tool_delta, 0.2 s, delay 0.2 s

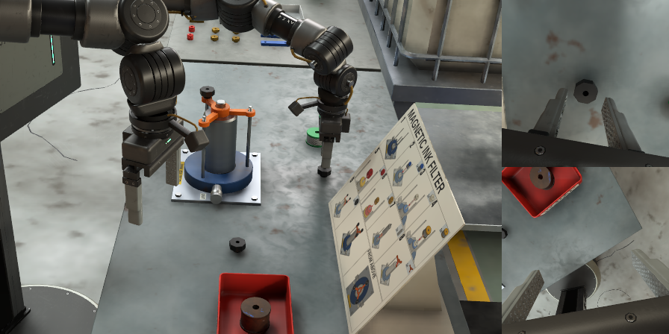R -117 664 966, 0 100 0, -38 0 -92, 110. L 223 894 1496, 0 100 0, 7 0 100, 44. Base. Camera 947, 3 53 85, 100 -5 0

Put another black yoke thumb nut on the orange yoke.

R500500500 L500500534500500500500 B500500500
